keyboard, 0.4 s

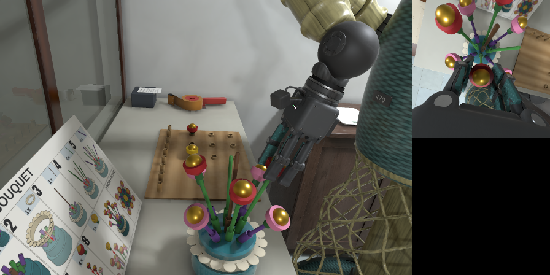R 151 287 463, -33 94 -2, -3 0 100, 40. Base. Camera 1324, 3 45 89, 100 -6 0

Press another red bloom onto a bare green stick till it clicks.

> a4 f12 x10
